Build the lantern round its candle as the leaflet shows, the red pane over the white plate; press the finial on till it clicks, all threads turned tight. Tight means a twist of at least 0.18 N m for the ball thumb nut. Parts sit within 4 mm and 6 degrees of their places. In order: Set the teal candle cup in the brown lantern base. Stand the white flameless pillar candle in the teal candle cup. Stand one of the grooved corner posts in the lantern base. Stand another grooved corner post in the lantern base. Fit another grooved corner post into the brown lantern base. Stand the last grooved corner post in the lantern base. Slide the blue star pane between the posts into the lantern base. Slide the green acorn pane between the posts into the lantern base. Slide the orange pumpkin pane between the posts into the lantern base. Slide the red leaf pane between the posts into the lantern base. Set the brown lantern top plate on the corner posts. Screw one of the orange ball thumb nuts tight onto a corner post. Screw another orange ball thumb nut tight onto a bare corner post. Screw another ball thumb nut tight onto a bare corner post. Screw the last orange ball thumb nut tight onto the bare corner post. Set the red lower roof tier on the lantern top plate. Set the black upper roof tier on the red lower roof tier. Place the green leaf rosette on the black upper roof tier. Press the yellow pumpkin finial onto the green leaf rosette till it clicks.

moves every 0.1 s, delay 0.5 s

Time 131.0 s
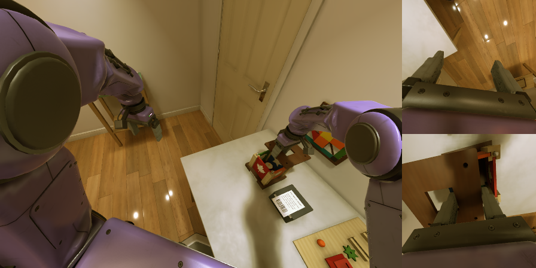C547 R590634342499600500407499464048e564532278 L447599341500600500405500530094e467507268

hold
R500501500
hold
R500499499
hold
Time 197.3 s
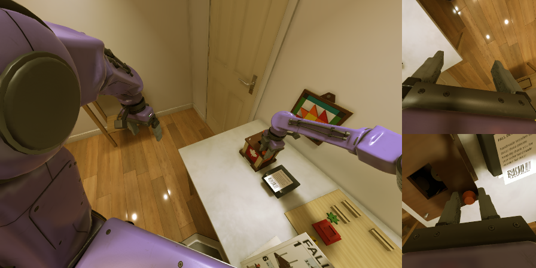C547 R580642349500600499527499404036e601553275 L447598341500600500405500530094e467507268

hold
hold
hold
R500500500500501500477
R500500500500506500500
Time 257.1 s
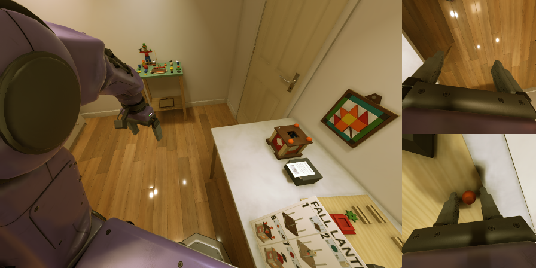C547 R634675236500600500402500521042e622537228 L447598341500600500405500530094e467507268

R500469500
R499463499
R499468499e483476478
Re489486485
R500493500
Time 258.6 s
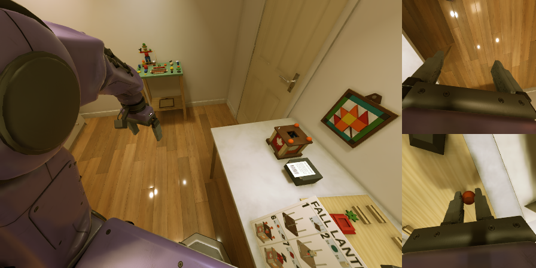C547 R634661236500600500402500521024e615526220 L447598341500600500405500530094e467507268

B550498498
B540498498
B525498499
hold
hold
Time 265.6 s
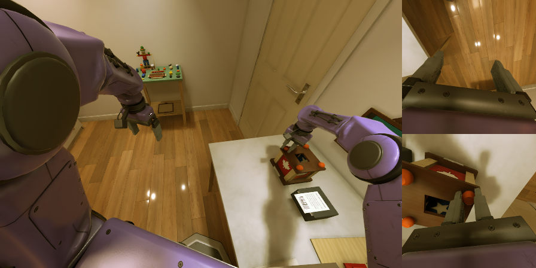C547 R611642356500600500449500586023e586552283 L447598341500600500405500530094e467507268

R500499500500562499500
R500499500500539500500
hold
hold
R501499500
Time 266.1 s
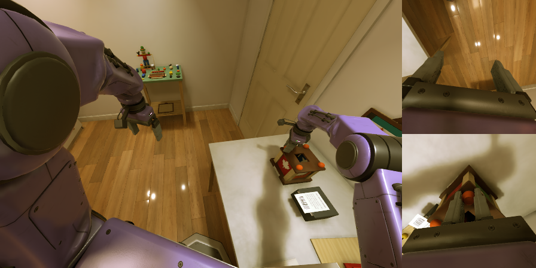C547 R611642356500600500555500584023e581553285 L447598341500600500405500530094e467507268

hold
R501499500500496500513
R499499501500475500500
R498498502500451500500
R498499501500433500500
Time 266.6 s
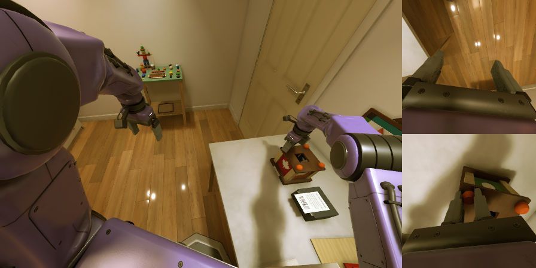C547 R611642356500600500586500551023e578553286 L447598341500600500405500530094e467507268

R499499501500427500500
R500500500500425500500
R500500500500425500500
R500500500500424500500
R500500500500424500500
R500500500500424500500
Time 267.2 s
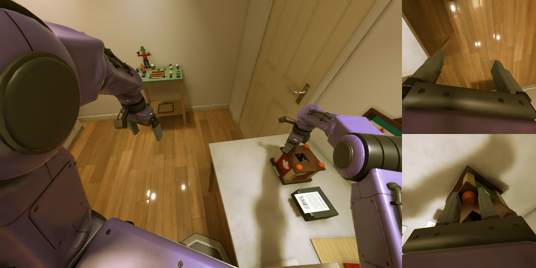C547 R611641356500600500555500584036e580553285 L447598341500600500405500530094e467507268

R500500500500425500500e517503494
R500500499500425500500
R500500500500425500500
R500500500500425500500
R500500500500425500500
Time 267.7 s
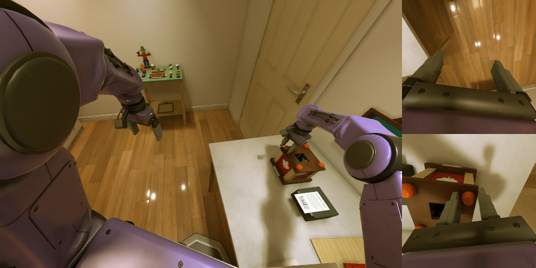C547 R610641356500600500449500586036e585552284 L447598341500600500405500530094e467507268

R500500500500424500500
R500500500500424500500
R500500500500424500500
R500499499500425500500
R500500499500425500500
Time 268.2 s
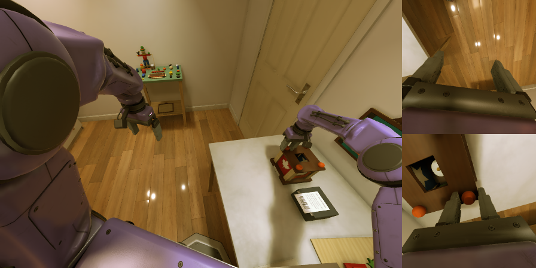C547 R610641356500600500400500492036e591554281 L447598341500600500405500530094e467507268

R500500499500425500500
R500500500500425500500
R500500501501425500500
R500500500500425500500
R500500500500428500500e510509494
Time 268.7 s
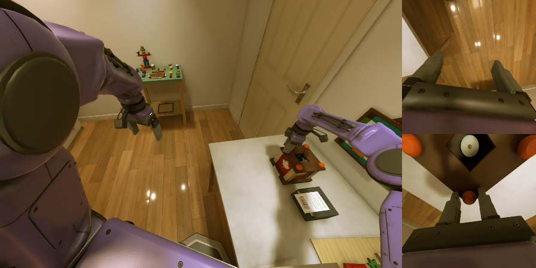C547 R610641356500600500464500407036e596556279 L447598341500600500405500530094e467507268

R500499500500449500500
R500500500
hold
R500500500500498500500
hold
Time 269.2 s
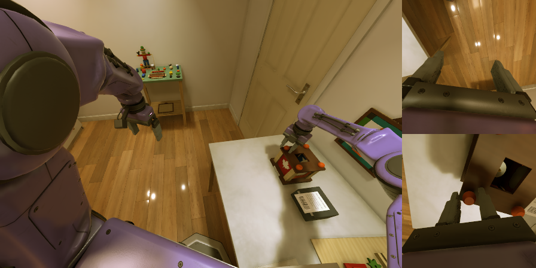C547 R610641356500600500568500427036e600559278 L447598341500600500405500530094e467507268

hold
hold
R500500500500502500477
R499500500500507500500
R499500500500526500500
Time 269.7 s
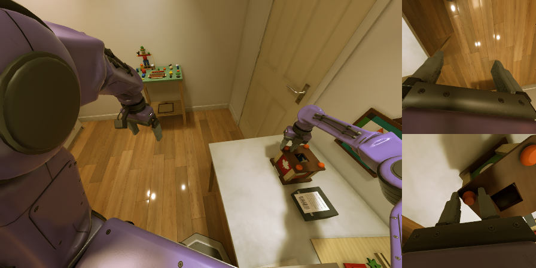C547 R610641356500600500593500464036e602562277 L447598341500600500405500530094e467507268

R499500500500548500500
R499500500500565500500
R499500500500572500500
R499500500500574500500
R499500500500575500500
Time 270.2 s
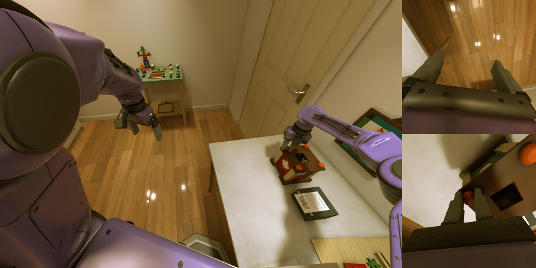C547 R611641356500600499592500460024e602561277 L447598341500600500405500530094e467507268

R499500500500576500500
R499500500500576500500
R499500500500575500500e491494504
R499500500500575500500
R499500500500575500500
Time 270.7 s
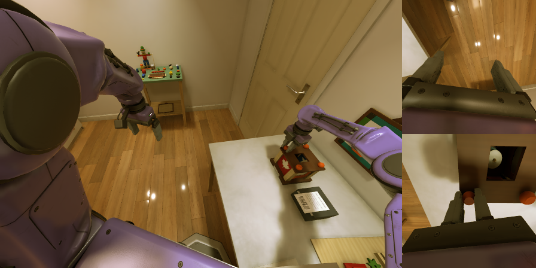C547 R611641356500600500520500402024e599558278 L447598341500600500405500530094e467507268

R499500500500576500500
R499500500499576500500
R499500500499576500500
R499500500500575500500
R499500501500575500500
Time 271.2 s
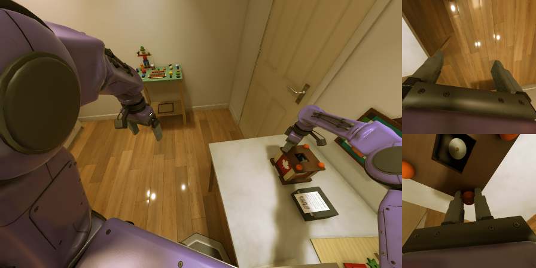C547 R610641356500600500420500440024e594555280 L447598341500600500405500530094e467507268

R499500501500575500500
R500500500500576500500
R500500500500576500500
R500500500500576500500
R500500500500575500500
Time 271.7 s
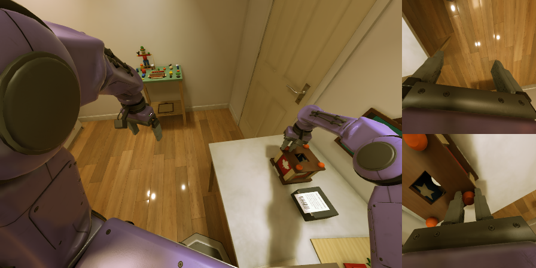C547 R610641356500600500411500546024e589553282 L447598341500600500405500530094e467507268

R500500500500575500500
R500500500499575500500
R500500500499571500500
R500500500499551500500
R500500500500527499500
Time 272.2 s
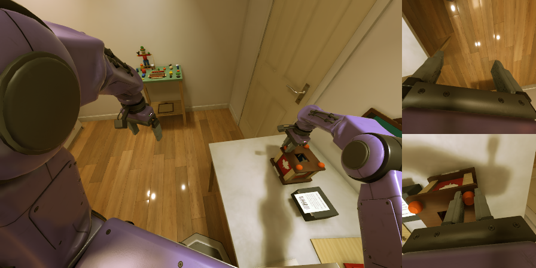C547 R610641356500600500503500600024e583552284 L447598341500600500405500530094e467507268

hold
hold
hold
R499500500500475500512
R499500500500450500500
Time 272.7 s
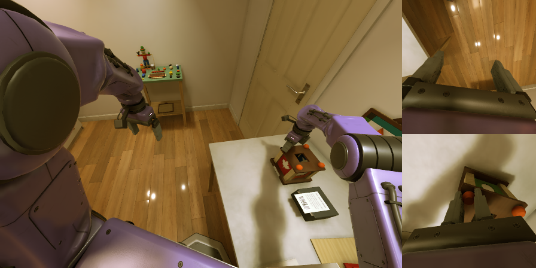C547 R611641356500600500584500555024e579554286 L447598341500600500405500530094e467507268

R500500500500431500500
R501500500500426500500
R500499500500425500500
R500499500500425500500
R500499500500425500500
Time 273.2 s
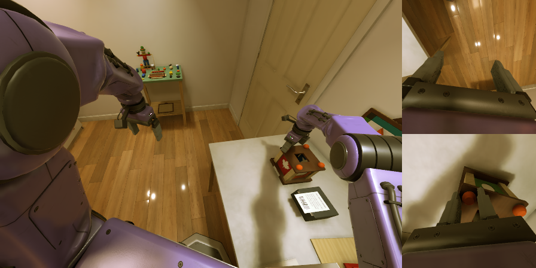C547 R610641356500600500578500563036e578554286 L447598341500600500405500530094e467507268

R500500500500425500500
R500500500500424501500
R500500500500424500500
R500500499500425500500e517503494
R500500500500425500500
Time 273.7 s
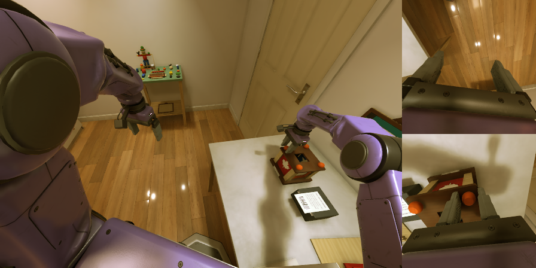C547 R610641356500600500480500598036e583553284 L447598341500600500405500530094e467507268

R500500500500425500500
R500500500500424500500
R500500500500424500500
R500500500500425500500
R500500500500425500500
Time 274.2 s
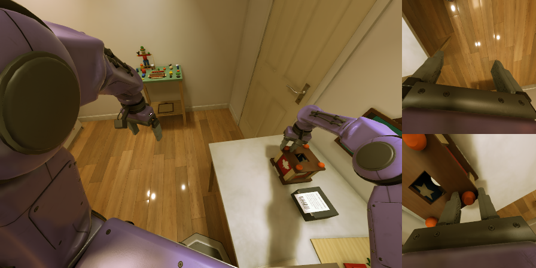C547 R610641356500600500403500525036e589553282 L447598341500600500405500530094e467507268

R500500499500425500500
R500500500500424500500
R500500499500425500500
R500500500500425500500
R500500500500425500500
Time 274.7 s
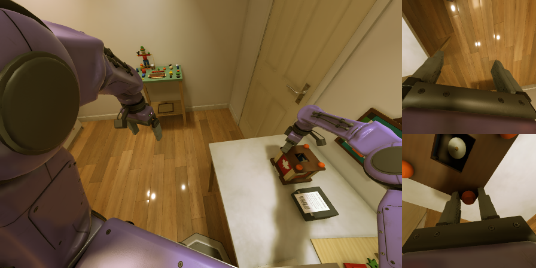C547 R610641356500600500427500431036e594555280 L447598341500600500405500530094e467507268

R500500500500424500500
R500500500501429500500
R500499500501449500500
hold
R500500500500491500500
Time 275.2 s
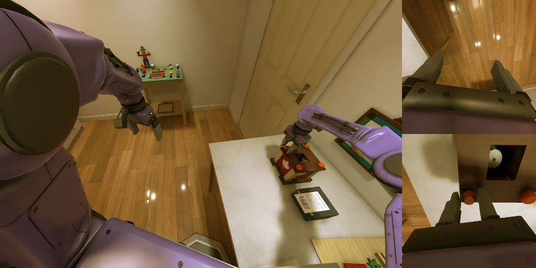C547 R610641356500600499540499409036e599558278 L447598341500600500405500530094e467507268

hold
hold
hold
R500499500500502500478
R500499500500507500500
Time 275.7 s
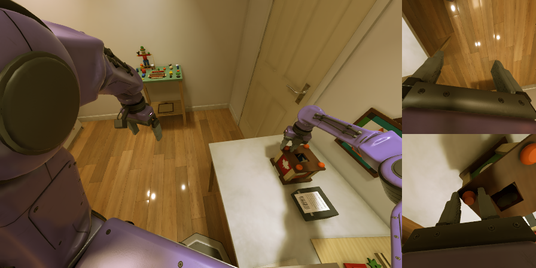C547 R610641356500600500593500464036e602560277 L447598341500600500405500530094e467507268

R500499500500526500500e500500500
R499500500500548500500
R499500500500565500500
R499500500500572500500
R499500500500574500500
R499500500500575500500
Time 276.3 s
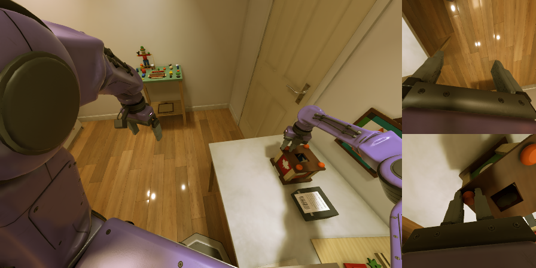C547 R610641356500600500592500462024e601560277 L447598341500600500405500530094e467507268

R499500500500575500500
R499500500500576500500
R499500500500576500500
R499500500500576500500
R499500500500575500500
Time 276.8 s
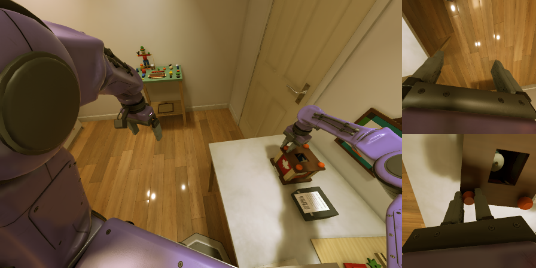C547 R610641356500600500530500405024e599558278 L447598341500600500405500530094e467507268

R499500500500575500500
R499500500500575500500
R499500500500576500500e490497504
R499500500500576500500
R499500500500576500500
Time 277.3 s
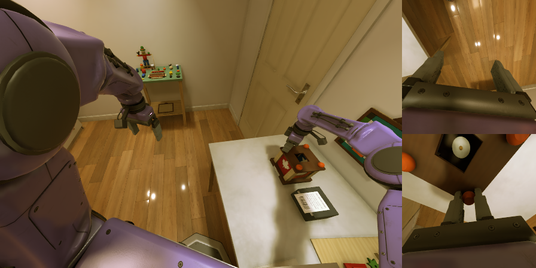C547 R610641356500600500427500431024e594555280 L447598341500600500405500530094e467507268

R499500500500575500500
R499500500500575500500
R499500500500575500500
R499500500500576500500
R499500500500576500500
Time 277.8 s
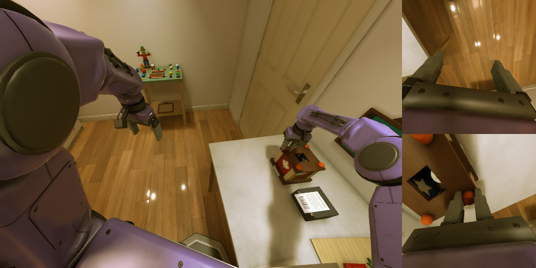C547 R610641356500600500407500536024e589553282 L447598341500600500405500530094e467507268

R499500500500576500500
R499500500500575500500
R499500500500571500500
R499500500500550500500
R499499500500527500500
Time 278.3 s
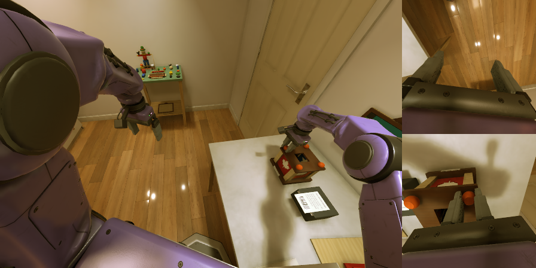C547 R610641356500600500491500600024e583553284 L447598341500600500405500530094e467507268

hold
hold
hold
hold
R499499500500475500512
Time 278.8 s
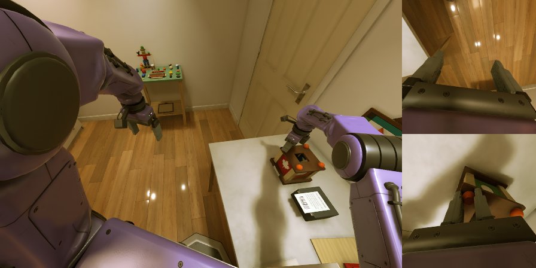C547 R610641356500600500582500558024e579553286 L447598341500600500405500530094e467507268

R499499500500450500500
R500500500500431500500
R501500500500426500500
R501500500500425500500
R501500500500424500500
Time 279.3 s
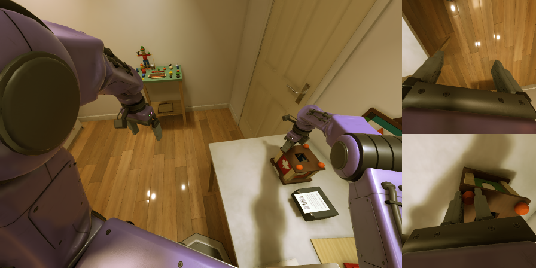C547 R610641356500600500586500552026e578553286 L447598341500600500405500530094e467507268

R500500499500424500500
R499500500500424500500
R500500500500425500500
R500500500500425500500
R500500499500425500500
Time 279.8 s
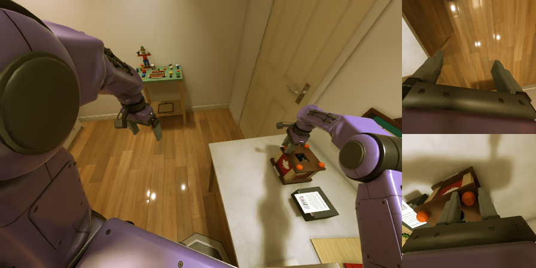C547 R610641356500600500503500600036e582553285 L447598341500600500405500530094e467507268

R500499500500425500500
R500500500500424500500
R500500500500424500500
R500500500500425500500
R500500500500425500500
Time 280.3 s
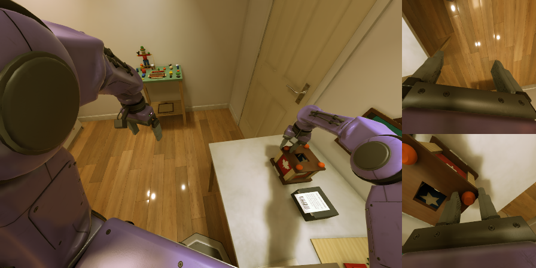C547 R610641356500600500411500546036e588553283 L447598341500600500405500530094e467507268

R500500500500425500500
R500500499500424500500
R500500500500425500500e514509493
R500500500500425500500
R500500500501425500500
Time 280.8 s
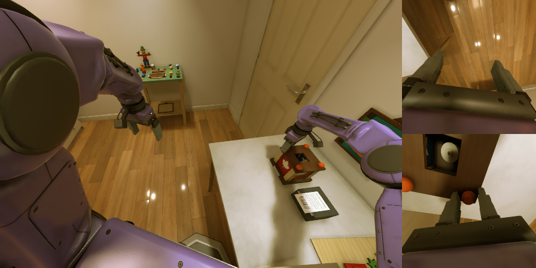C547 R610641356500600500420500440036e593555281 L447598341500600500405500530094e467507268

R500500500501424500500
R500500500500424500500
R500499500500429500500
R500500500500450500500
R500500500
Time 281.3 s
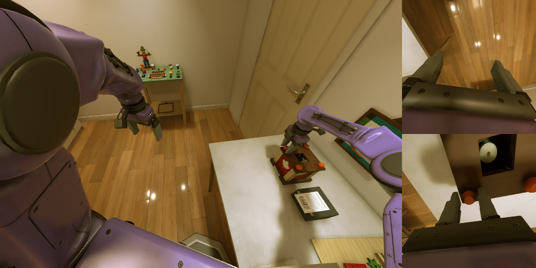C547 R610641356500600499519499402036e598558279 L447598341500600500405500530094e467507268

R500500500500491500500
hold
hold
hold
R500500500500502500477
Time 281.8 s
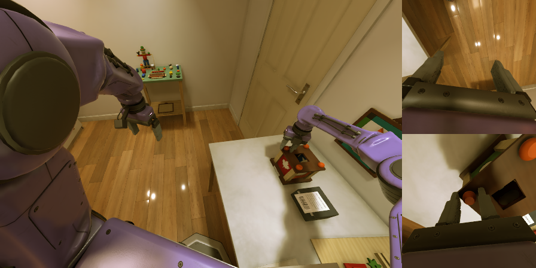C547 R610642356500600500590500457036e602561277 L447598341500600500405500530094e467507268

R500500500500507500500
R500500500500526500500
R499500500500547500500
R499500500500564500500
R499500500500572500500
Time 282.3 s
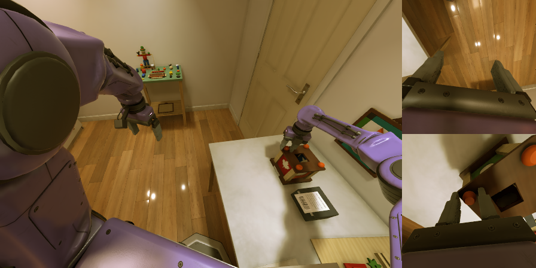C547 R610642356500600500593500464036e602561277 L447598341500600500405500530094e467507268

R499500500500575500500
R499500500500576500500
R499500500500576500500e492493503
R499500500500575500500
R499500500500575500500
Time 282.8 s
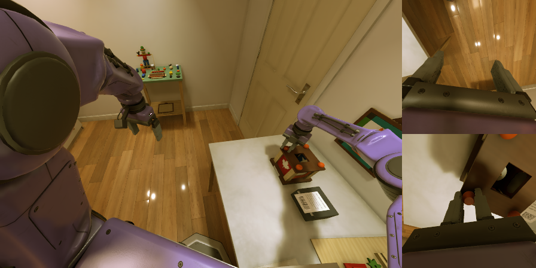C547 R610642356500600500560500420025e600560278 L447598341500600500405500530094e467507268

R499500500500575500500
R499500500499576500500
R499500500499576500500
R499500500500576500500
R499500500500575500500
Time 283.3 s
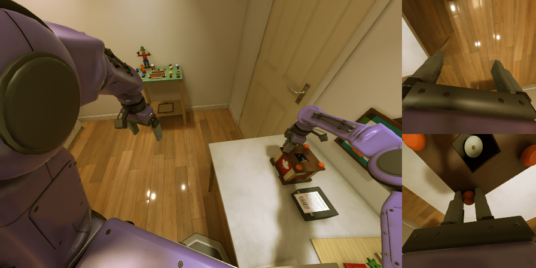C547 R610642356500600500454500411025e596556279 L447598341500600500405500530094e467507268

R500500500500575500500
R500500500500575500500
R500500500500576500500
R500500500500576500500
R500500500500575500500
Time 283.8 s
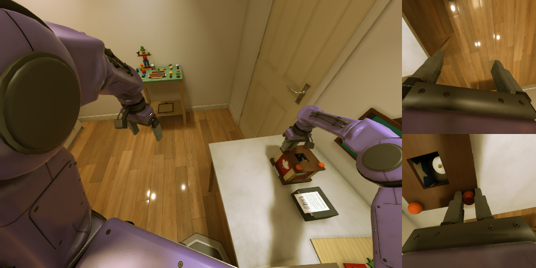C547 R610642356500600500400500503025e591554281 L447598341500600500405500530094e467507268

R500500500500575500500
R500500500500575500500
R500500500499576500500
R500500500499576500500
R500500500499571500500
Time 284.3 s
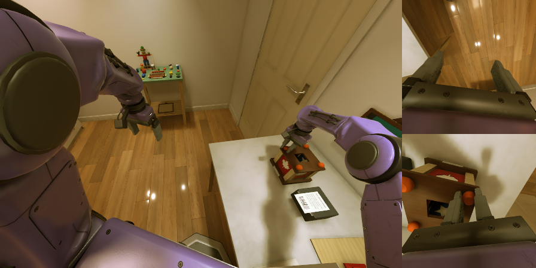C547 R610642356500600500459500591025e585553284 L447598341500600500405500530094e467507268

R500500500500550499500
R500500500500527499500
hold
hold
hold
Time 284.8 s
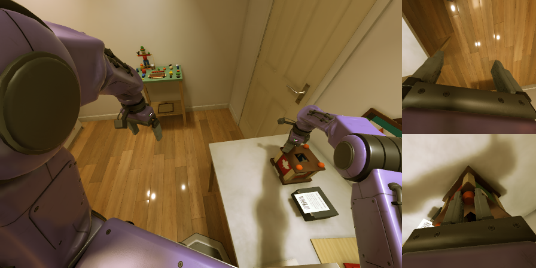C547 R610642356500600500564500577025e580553286 L447598341500600500405500530094e467507268

hold
R500500500500475500511
R500500500500450500500
R500500500500431500500
R500499500500426500500
R500499500500425500500
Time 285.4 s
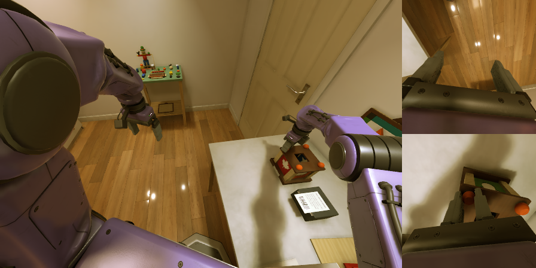C547 R610642356500600500586500551025e578554286 L447598341500600500405500530094e467507268

R500499500500424500500
R500500500500424500500
R500500500500424500500
R500500500500425501500
R500500500500425501500
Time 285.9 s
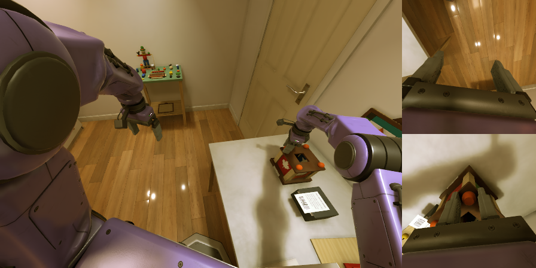C547 R610642356500600500535500594036e581553285 L447598341500600500405500530094e467507268

R500500499500425500500e516503495
R500500500500425500500
R499500500500425500500
R500500500500425500500
R500500499500424500500
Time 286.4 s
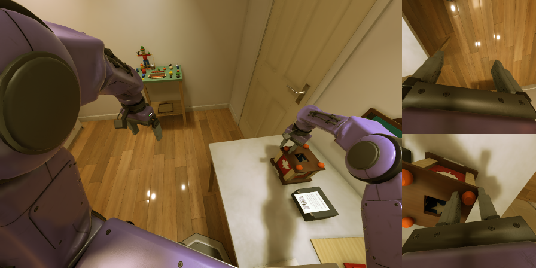C547 R610642356500600500431500572036e586553283 L447598341500600500405500530094e467507268

R500500500500424500500
R500499500500424500500
R500499500500425500500
R500500500500425500500
R500500499500425500500
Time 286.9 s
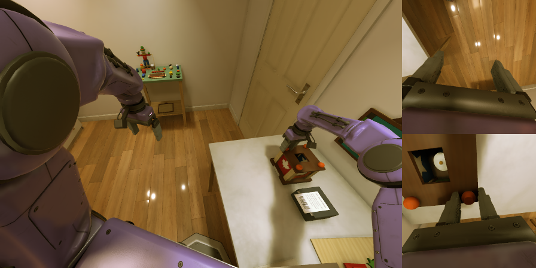C547 R610642356500600500405500470036e592555281 L447598341500600500405500530094e467507268

R500500500500425500500
R500500500501425500500e513508494
R500500500500424500500
R500500500500428500500
R500500500500449500500
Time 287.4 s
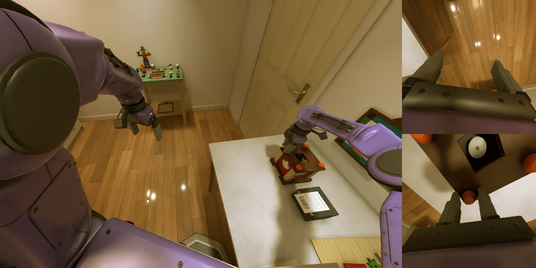C547 R610642356500600499486499401036e597557279 L447598341500600500405500530094e467507268

hold
hold
hold
hold
R500499500500501500478
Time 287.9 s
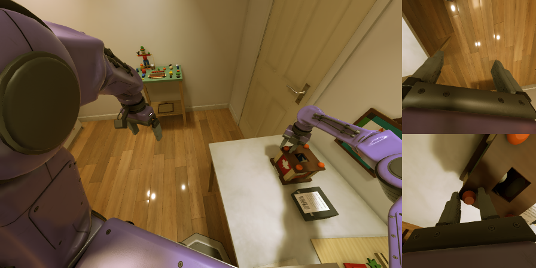C547 R610642356500600500583499444036e601561277 L447598341500600500405500530094e467507268

R500499500500506500500
R500500500500524500500
R500500500500544500500
R500500500500560500500
R500500500500567500500
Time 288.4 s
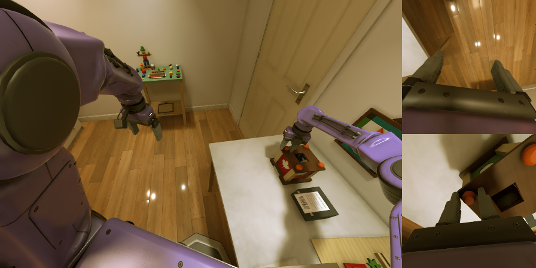C547 R610642356500600500593500464036e602561277 L447598341500600500405500530094e467507268

R500500500500570500500
R500500500500570500500e493494503
R500500500500570500500
R500500500500570500500
R500500500500570500500
